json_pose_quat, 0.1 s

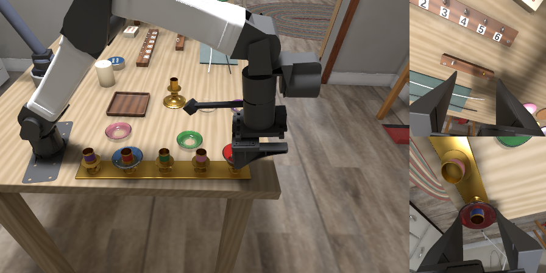R 479 -422 56, 16 -4 -99, 27 96 0, 63. L 397 296 113, -2 1 -100, -1 100 1, 75. Camera 325 -802 471, 15 72 -68, 99 -17 4
{"right": {"position": [0.479, -0.422, 0.056], "rotation": [0.084, 0.138, 0.987, -0.010], "gripper": 0.063}, "left": {"position": [0.397, 0.296, 0.113], "rotation": [0.012, 0.007, -1.000, -0.003], "gripper": 0.075}}

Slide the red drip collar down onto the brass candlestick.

{"right": {"position": [0.480, -0.422, 0.071], "rotation": [0.085, 0.138, 0.987, -0.010], "gripper": 0.059}}
